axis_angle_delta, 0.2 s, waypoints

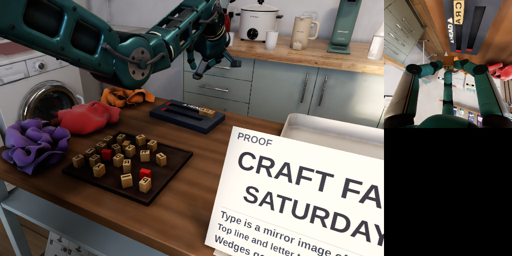R 751 4 166, 34 50 -80, -79 61 5, 19, tips 0 -20 152, 17 10 152, -11 7 150. Base. Camera 1 -355 406, 79 39 -47, 45 -89 2

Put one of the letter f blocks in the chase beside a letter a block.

position: 0.0 0.0 -1.6; gripper: 0.5; thumb: 0.0 0.5 -0.2; index: -0.7 -0.4 -0.3; middle: -0.1 0.0 0.0
base: 0.0 0.0 0.0
